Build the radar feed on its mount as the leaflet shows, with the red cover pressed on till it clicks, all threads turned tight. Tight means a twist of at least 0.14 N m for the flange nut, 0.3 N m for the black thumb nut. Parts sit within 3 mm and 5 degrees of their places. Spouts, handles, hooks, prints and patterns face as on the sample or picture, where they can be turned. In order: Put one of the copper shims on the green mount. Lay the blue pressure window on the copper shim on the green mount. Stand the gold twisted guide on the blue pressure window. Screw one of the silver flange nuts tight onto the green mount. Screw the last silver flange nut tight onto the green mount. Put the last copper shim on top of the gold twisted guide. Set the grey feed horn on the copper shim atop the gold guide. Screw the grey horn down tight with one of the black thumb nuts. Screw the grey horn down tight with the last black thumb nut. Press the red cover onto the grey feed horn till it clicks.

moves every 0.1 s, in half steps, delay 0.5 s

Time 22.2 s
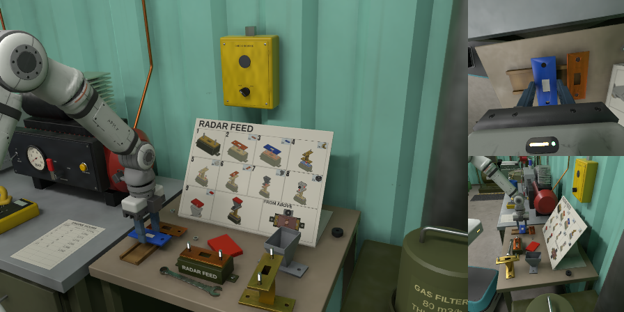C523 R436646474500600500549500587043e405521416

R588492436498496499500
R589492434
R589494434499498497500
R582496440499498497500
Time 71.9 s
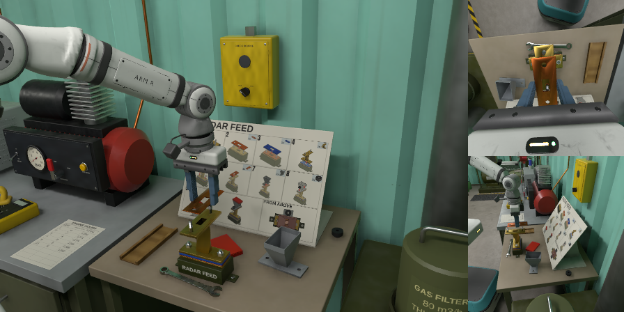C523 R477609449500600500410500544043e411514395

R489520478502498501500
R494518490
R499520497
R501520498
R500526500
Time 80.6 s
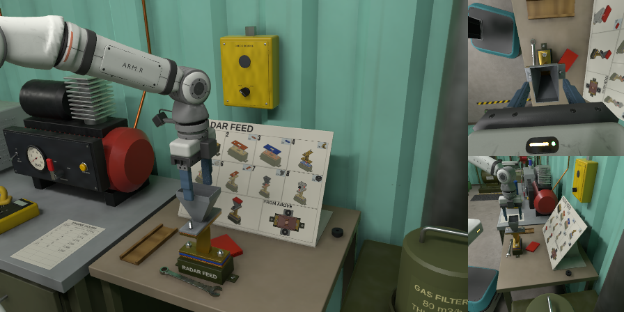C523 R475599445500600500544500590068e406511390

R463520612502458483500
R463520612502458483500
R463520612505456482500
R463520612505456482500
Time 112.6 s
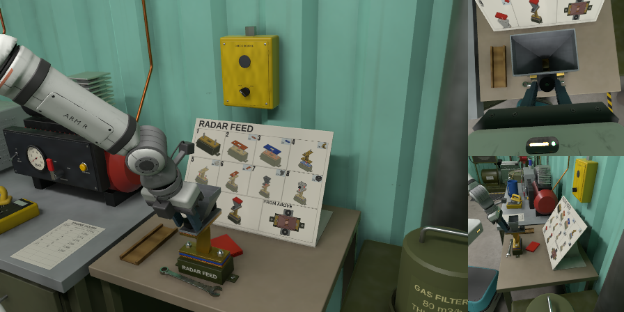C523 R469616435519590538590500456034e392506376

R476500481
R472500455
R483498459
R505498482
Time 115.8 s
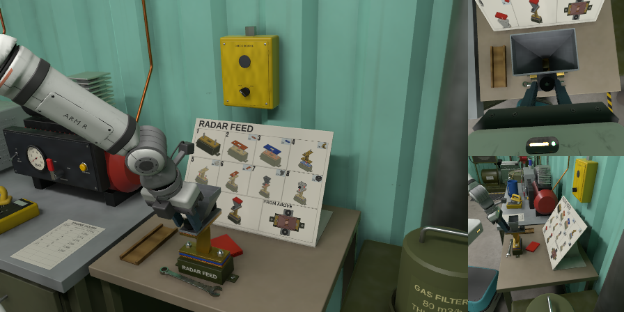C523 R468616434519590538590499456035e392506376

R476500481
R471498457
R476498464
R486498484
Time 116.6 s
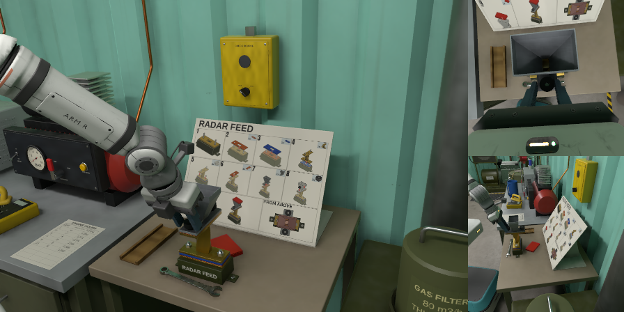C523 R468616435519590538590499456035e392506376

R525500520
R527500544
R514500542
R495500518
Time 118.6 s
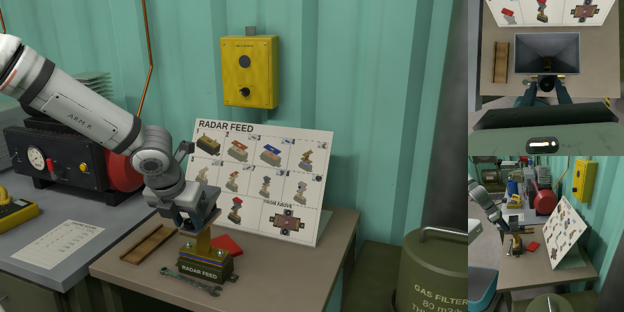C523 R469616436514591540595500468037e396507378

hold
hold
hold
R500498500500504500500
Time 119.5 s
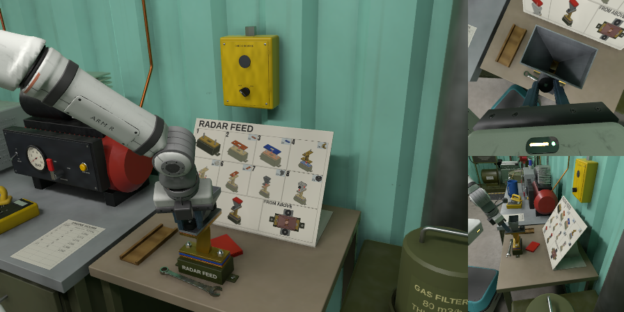C523 R470616436499591542600500503029e402508379

R498498499502550501500
R498498499500532500500
R498498499500514500500
hold
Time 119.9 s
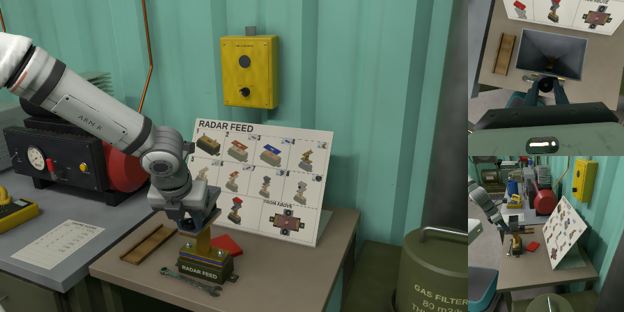C523 R470616436510591541597500477029e398507378

hold
R498498499500504500510
hold
hold
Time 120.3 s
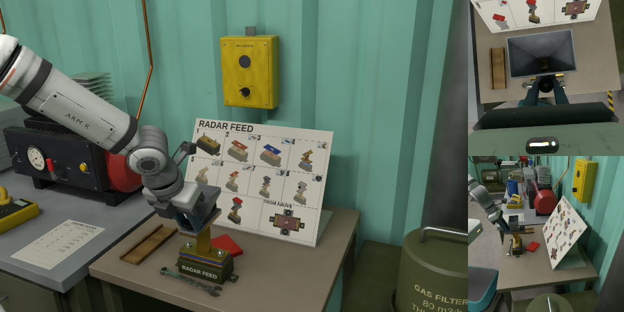C523 R470616436520591537588500453028e394506377

hold
R498486495
R493458487
R491426484498496499500
R489406487496492500500
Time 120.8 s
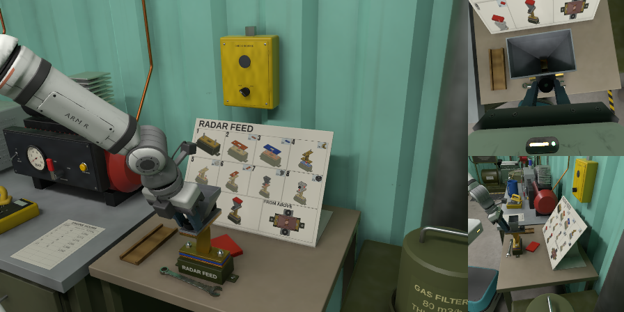C523 R470616436521591537588500452036e394506377

R493410510486482501500
R502434544475468500500
R513464577466454500534
R519488596461446502500
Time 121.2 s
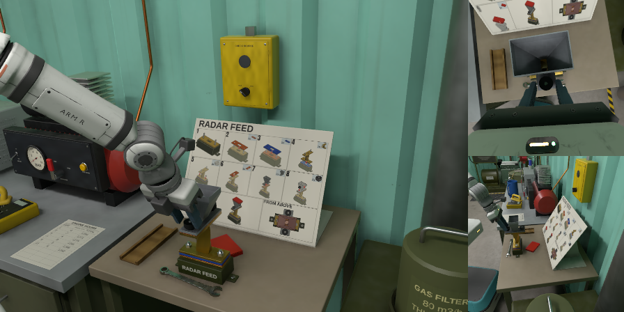C523 R469612435521591537587500451038e390506375

R521498604459444501500
R522502607460444499500
R523502605462444500500
R524504604461444502500
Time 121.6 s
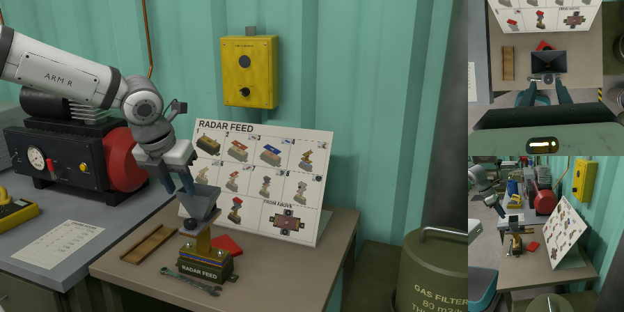C523 R468594437517594530593495464038e385505373

R525522588463450501500
R525548563471460498500
R522568532482474500500
R517580502491488500500
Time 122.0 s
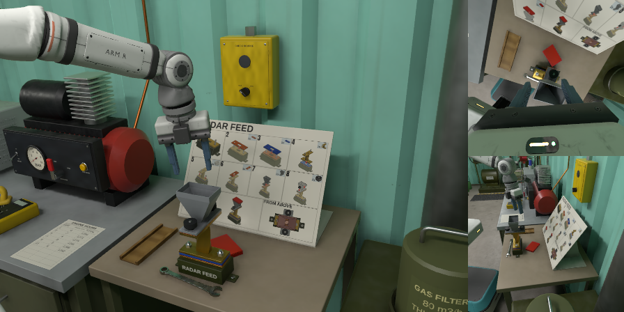C523 R472593458509599505599491506067e403511392

R515586485498496499500
R513586480
R511584479
R512584477
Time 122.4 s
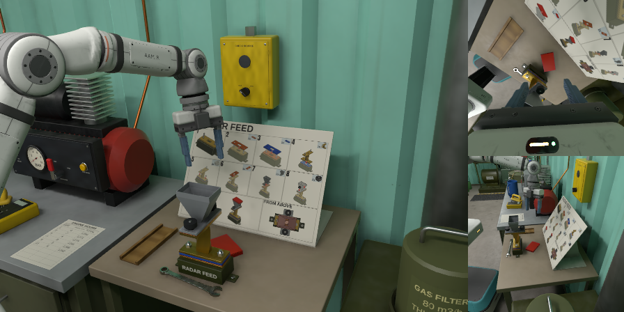C523 R478598477510598482590498543072e415524415

R512584477
R511584479
R510580481
R511568483
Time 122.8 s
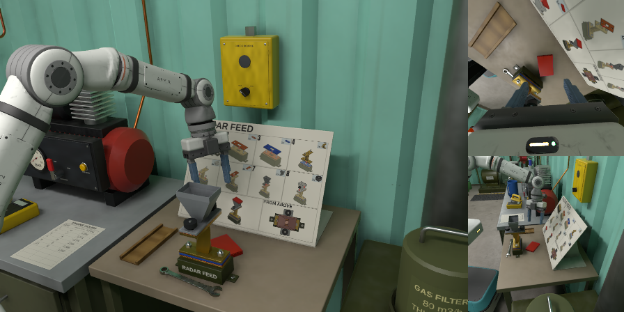C523 R481616476512597479588500548072e419529419

R508548486
R503522495
hold
hold
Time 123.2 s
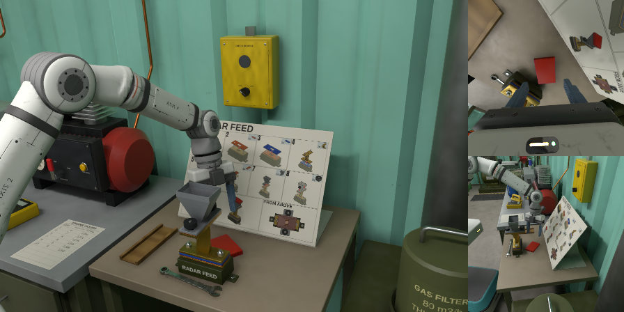C523 R484634471512597479588500548072e424533421

hold
R498516499
R499534497
R499540497
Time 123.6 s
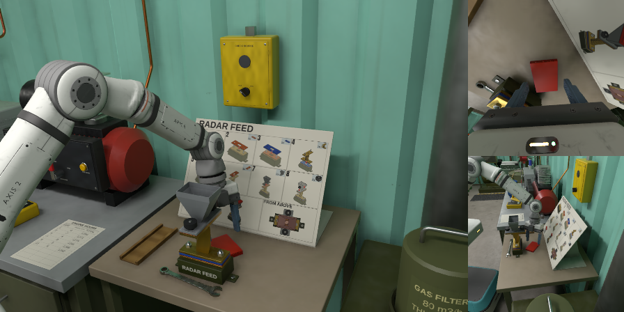C523 R485645468512597479588500548072e427536423

R500534500500500500474
R500520500
hold
hold
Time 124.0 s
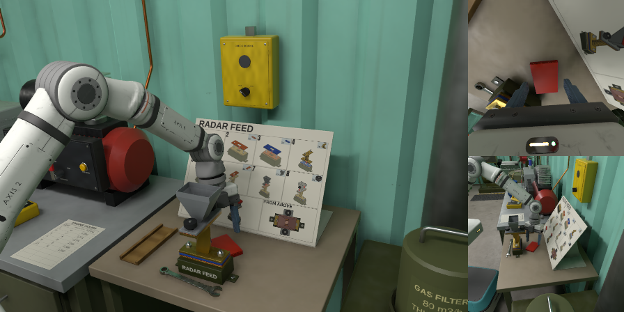C523 R485647468512597479588500548072e427536423

hold
hold
R499494502
R497468505
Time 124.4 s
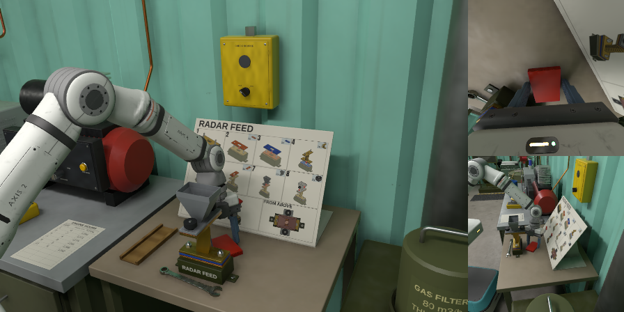C523 R485653468512597479588500548061e429540425

R496438512
R496408516
R494392520
R495382522
R495380522
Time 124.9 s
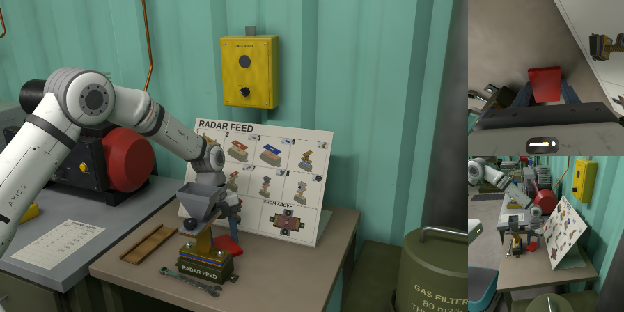C523 R485653468512597479588500548057e429539425

R496380520
R494382515500498500500
R492388494500488500500
R489396465500476500500
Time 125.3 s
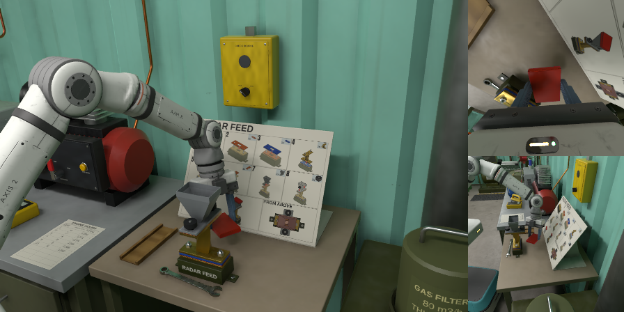C523 R484635472512597479588500548057e424533422

R487414432500462500500
R484432407498452499500
R484442398498448499500
R483452400500450500500
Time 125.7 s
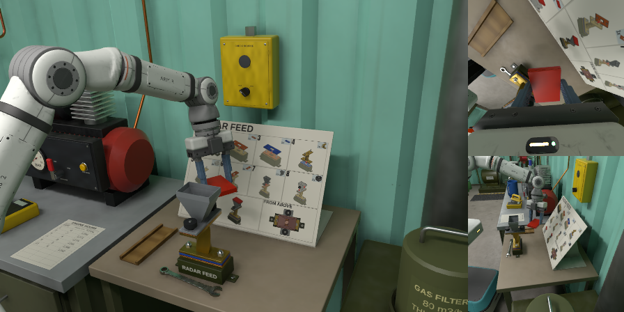C523 R483609476512597479587499548057e419528418

R485484417500458500500
R490520438498468499500
R496546469497482501500
R499552488
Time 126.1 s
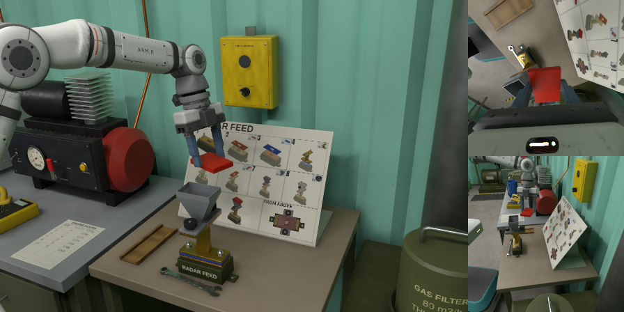C523 R481591463517597483572499569057e410517404

R500536500500498500500
hold
R498500499
hold
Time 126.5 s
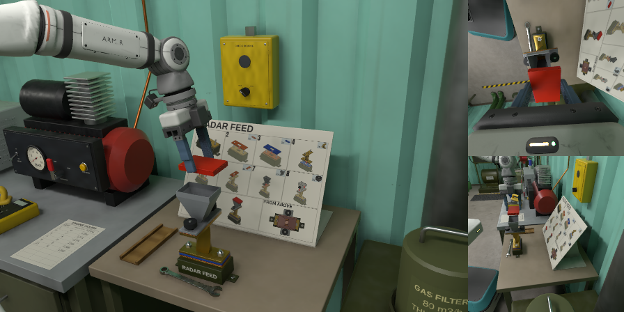C523 R477587445522597490547499588057e399509389

R499502502
R487508507502500501500
R478516511
R482518508502500501500
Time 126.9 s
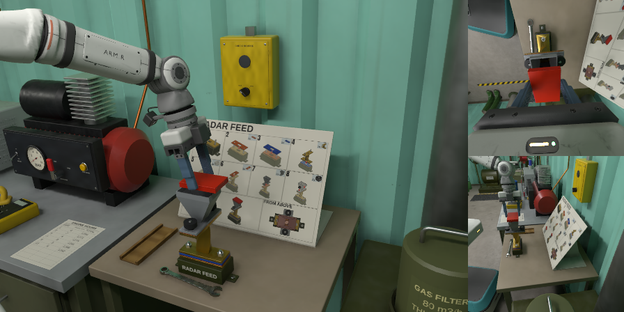C523 R477595444522597490544500590057e400509389

R492516502
R497518501
R500516500
R500510500
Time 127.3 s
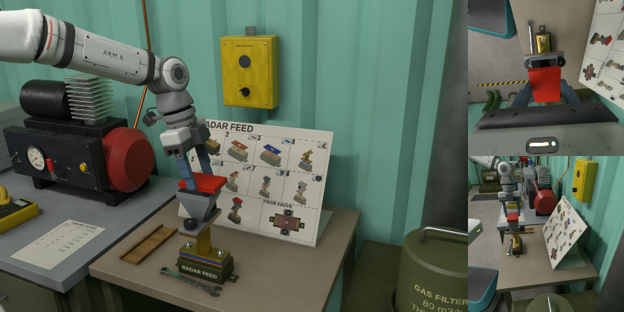C523 R476595444522597490544499590057e400509389

hold
hold
R500512500
R503522499
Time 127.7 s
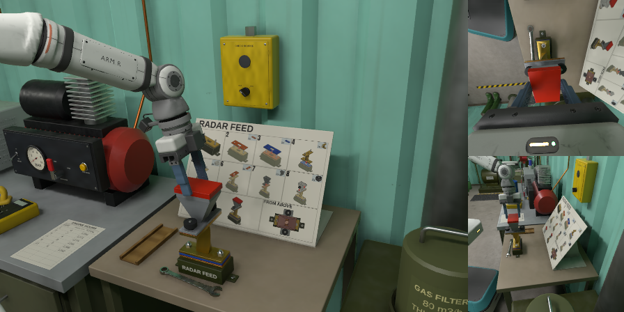C523 R474599446521597491544499590057e400509389

R504530497
R505538498
R505540498
hold
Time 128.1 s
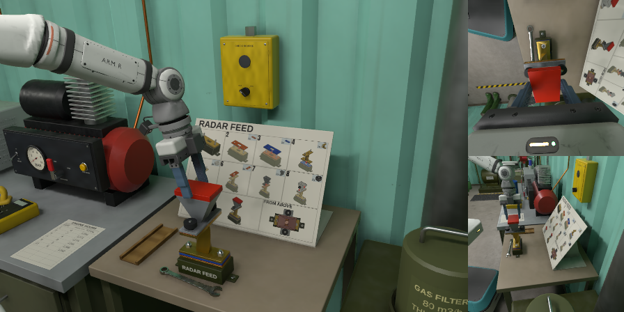C523 R474600446521597491544499590057e400509390

hold
R504530497
R503518499
R501508498
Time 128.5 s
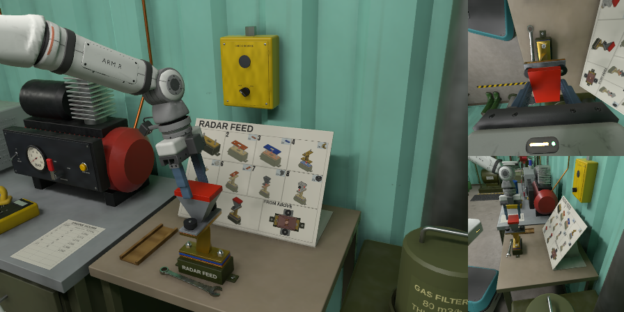C523 R474600446522597490544499590057e401510391

R500498500
R500496500
hold
hold
R500496500502500501520
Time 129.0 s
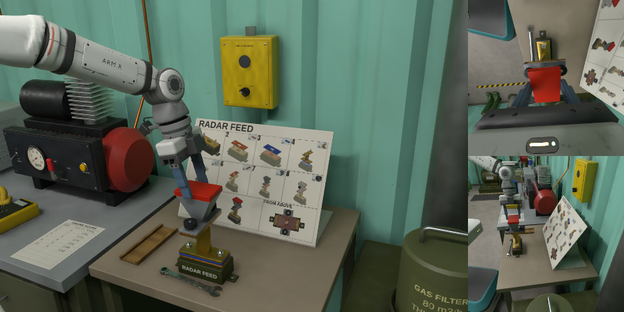C523 R474600446521597490544499590057e400510390

hold
hold
hold
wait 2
R498484499500500500533
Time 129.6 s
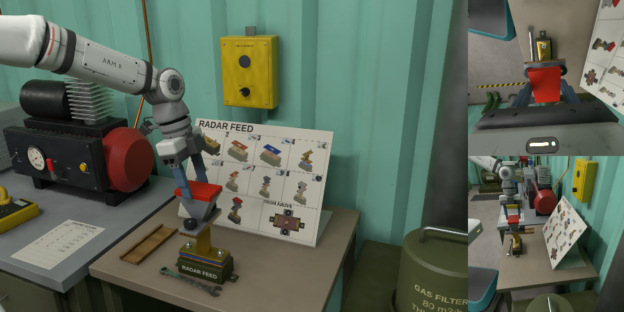C523 R474600446521597490544500590057e400510390

R497454496
R483430484
R462418466
R448424457
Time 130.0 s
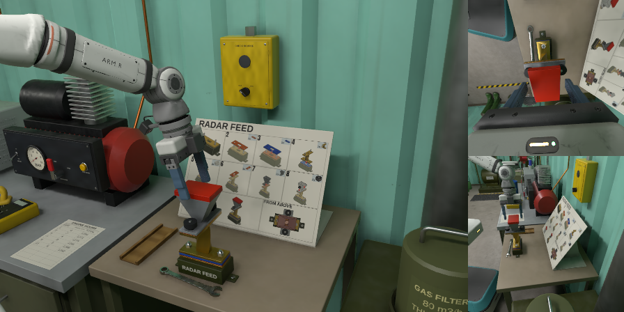C523 R474600446521597491544499590077e400509390

R450444458
R466470470
R484488487
hold
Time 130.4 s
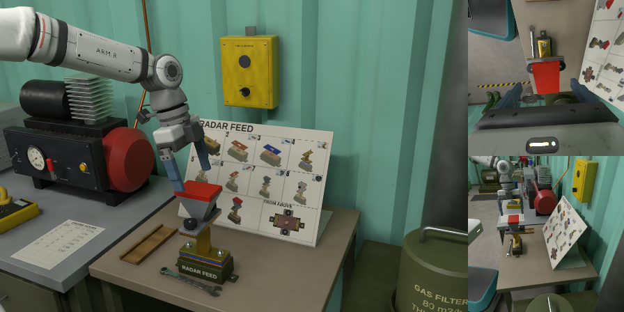C523 R473592444521597491544499590104e397508387

hold
hold
hold
hold
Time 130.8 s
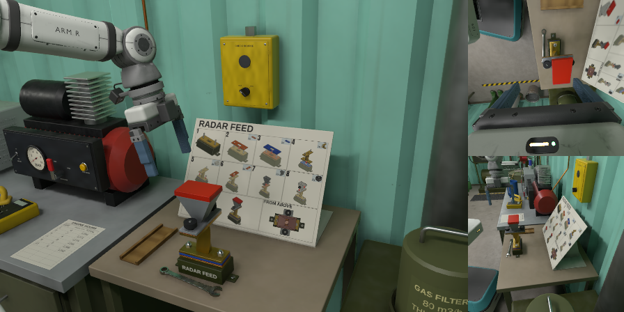C523 R463579436521597491544499590110e386505376

hold
hold
hold
hold
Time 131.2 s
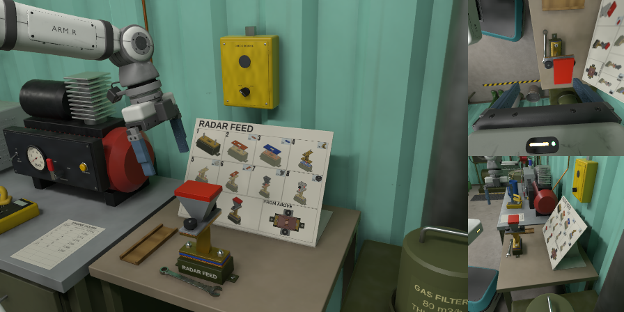C523 R462579436521597491544499590110e386505376

hold
hold
hold
hold
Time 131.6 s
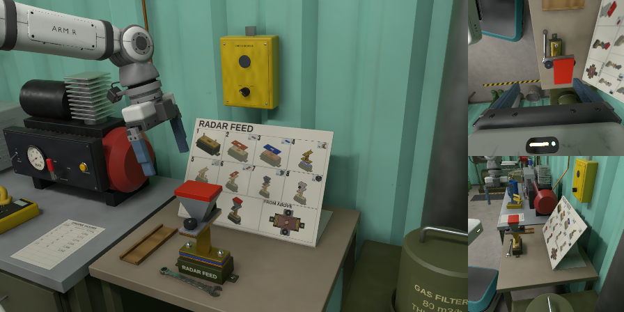C523 R462579436521597491544499590110e386505376

hold
hold
hold
hold
